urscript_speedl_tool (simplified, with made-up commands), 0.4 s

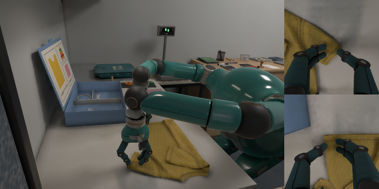R 4 459 712, 0 100 0, 97 0 26, 20, tips 0 -19 146, 12 18 147, -12 18 147. L -7 457 479, 0 100 0, -97 0 -26, 25, tips 0 22 145, 12 -20 146, -12 -21 146. Base. Camera 1243, 2 40 92, 100 -4 0

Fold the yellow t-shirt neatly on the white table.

right: speedl(in_tool([0.000, 0.000, 0.011, 0.00, 0.00, 0.00]), a=5)
right: rq_move(213)
right: set_thumb([0.000, 0.000, 0.000])
right: set_index([0.000, 0.000, 0.000])
right: set_middle([0.000, 0.000, 0.000])
left: speedl(in_tool([0.000, 0.000, 0.012, 0.00, 0.00, 0.00]), a=5)
left: rq_move(204)
left: set_thumb([0.000, 0.000, 0.000])
left: set_index([0.000, 0.000, 0.000])
left: set_middle([0.000, 0.000, 0.000])
set_base([0.000, 0.000, 0.000])
